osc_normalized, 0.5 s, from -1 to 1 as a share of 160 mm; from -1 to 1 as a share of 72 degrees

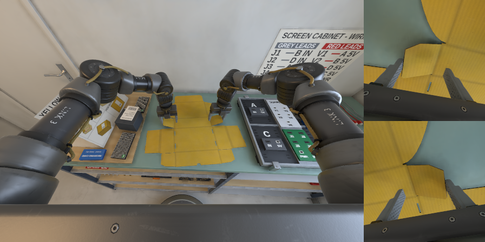R 620 -223 43, 0 4 -100, 7 -100 -4, 80. L 599 79 43, 1 -4 -100, 7 -100 5, 80. Base. Head 0 52. Camera 125 0 650, 62 0 -79, 0 -100 0

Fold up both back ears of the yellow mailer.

[0.003, 0.006, 0.012, 0.000, 0.000, 0.000, -0.45, 0.000, -0.003, 0.003, 0.000, 0.000, 0.000, -0.45, 0.000, 0.000, 0.000, 0.000, 0.000]
